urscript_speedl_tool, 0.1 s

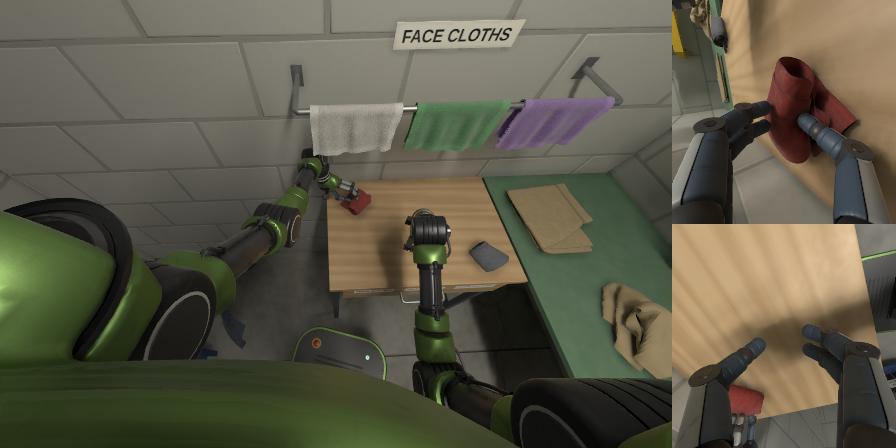R 257 729 361, 3 100 8, -34 9 -94, 40, tips 0 -29 145, 12 28 147, -12 28 147. L 67 791 580, 81 55 -21, -54 83 14, 30, tips 0 24 146, 12 -22 146, -12 -22 146. Base. Head 14 60. Camera 1637, 0 87 50, 100 0 0

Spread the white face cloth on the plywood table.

speedl(in_tool([0.000, 0.000, 0.000, 0.00, 0.00, 0.00]), a=5) # right
rq_move(174) # right
set_thumb([0.000, 0.000, 0.000]) # right
set_index([0.000, 0.000, 0.000]) # right
set_middle([0.000, 0.000, 0.000]) # right
speedl(in_tool([0.003, 0.017, -0.059, 0.00, 0.00, 0.00]), a=5) # left
rq_move(202) # left
set_thumb([0.000, -0.037, -0.013]) # left
set_index([0.000, 0.016, -0.002]) # left
set_middle([0.000, 0.014, -0.006]) # left
set_base([0.000, 0.000, 0.00])
set_head([0.00, 0.00])
